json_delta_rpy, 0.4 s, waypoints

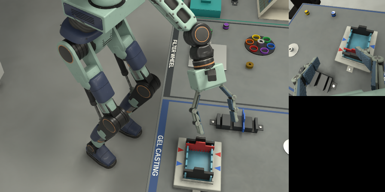R 661 -258 907, 52 -32 -79, -52 -85 0, 108. Base. Camera 914 -1009 1850, -39 56 -73, 82 57 0

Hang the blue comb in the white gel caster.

{"arm": {"position": {"x": 16.5, "y": 57.7, "z": -0.3}, "rotation": {"roll": 0.2, "pitch": -0.1, "yaw": 26.7}}}
